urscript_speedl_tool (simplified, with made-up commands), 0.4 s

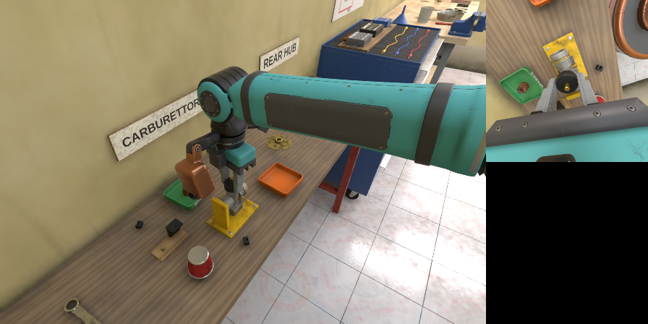R -32 444 454, 0 100 0, 69 0 -73, 35. Camera 563, -1 64 77, 100 1 0

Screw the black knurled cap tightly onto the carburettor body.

speedl(in_tool([0.000, 0.000, 0.000, -0.01, 0.00, 0.71]), a=5)
rq_move(255)
